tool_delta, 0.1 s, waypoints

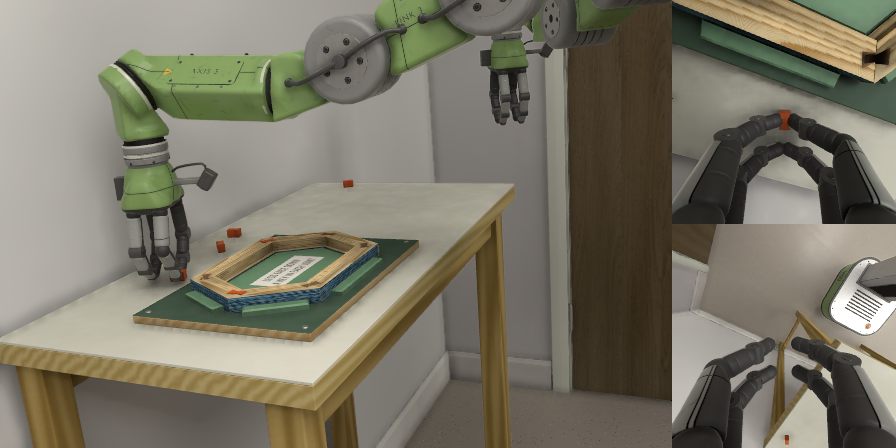R 330 215 1541, 0 100 0, 5 0 -100, 17, tips 18 -17 147, 18 16 147, -18 16 146, -18 -17 147. L -266 307 1004, 0 100 0, -13 0 -99, 3, tips 19 10 146, 18 -9 146, -18 -6 144, -18 6 144. Base. Camera 326, -2 25 97, 100 9 0

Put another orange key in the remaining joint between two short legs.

R499500500500500500500t500500500i500500500m500501501r500500500 L505497472500499501497t500492496i500511495m500508497r500492497 B500501500
